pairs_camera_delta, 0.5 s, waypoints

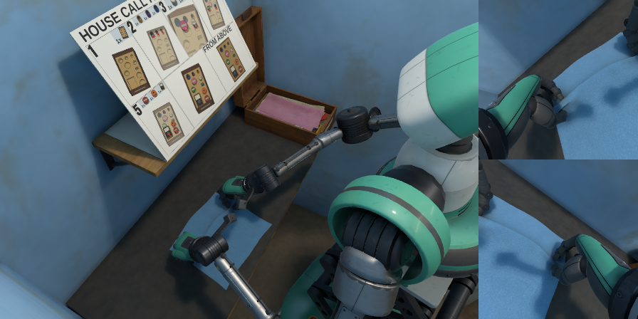R -23 153 1054, -2 70 72, -83 -41 37, 17, tips 16 36 121, 23 59 123, 7 77 124, -10 40 64, -21 39 57. L -131 280 949, 6 62 78, 83 40 -39, 25, tips 14 -24 123, 23 -60 123, 6 -69 123, -10 -41 64, -21 -39 58. Base. Camera 912, -3 -65 -76

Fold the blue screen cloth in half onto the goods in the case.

R: position x=+2 y=+6 z=+4 rotation rx=-0.1 ry=+0.8 rz=-0.1 grip=-17 thumb thumb_x=+1 thumb_y=+11 thumb_z=-3 index index_x=-1 index_y=-10 index_z=-2 middle middle_x=-1 middle_y=-18 middle_z=-3 ring ring_x=+0 ring_y=+0 ring_z=-5 little little_x=+1 little_y=+1 little_z=-4 | L: position x=-1 y=+4 z=+6 rotation rx=+0.4 ry=-0.6 rz=-0.1 grip=-25 thumb thumb_x=+2 thumb_y=-23 thumb_z=-5 index index_x=-1 index_y=+9 index_z=-2 middle middle_x=+0 middle_y=+10 middle_z=-2 ring ring_x=+0 ring_y=+0 ring_z=-5 little little_x=+0 little_y=-1 little_z=-5 | base forward=+0 left=+0 turn_left=+0.0
